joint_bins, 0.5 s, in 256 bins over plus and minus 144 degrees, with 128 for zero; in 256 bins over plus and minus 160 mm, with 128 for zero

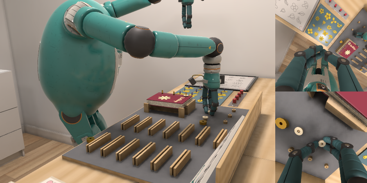R joints 58 64 -54 88 77 -83 -58, 489 -341 29, 0 -1 -100, -5 100 -1, 10, tips 0 -14 146, 12 13 146, -12 12 147. L joints 113 31 -66 74 -77 104 -21, 468 -18 336, 0 0 -100, -1 -100 0, 0, tips 0 5 145, 12 -3 146, -12 -3 146. Torso joints 478. Base. Camera 208 -1293 375, 1 97 -26, 100 -2 -5

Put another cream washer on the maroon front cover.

130 130 128 129 130 126 129 0 128 128 128 128 128 128 128 128 128 128 128 128 128 128 128 128 0 128 128 128 128 128 128 128 128 128 128 128 128 128
